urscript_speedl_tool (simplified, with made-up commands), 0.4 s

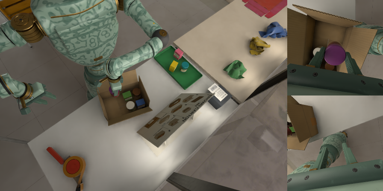R -426 723 277, 23 97 13, -84 26 -47, 40. L -130 790 369, -13 99 -5, -36 0 93, 54. Base. Camera 1765, 4 92 39, 100 -5 0

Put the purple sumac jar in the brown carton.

right: speedl(in_tool([0.000, 0.000, 0.000, 0.00, 0.00, 0.00]), a=5)
right: rq_move(163)
left: speedl(in_tool([-0.030, 0.010, 0.186, 0.01, 0.01, 0.01]), a=5)
left: rq_move(133)
set_base([0.000, 0.000, 0.000])
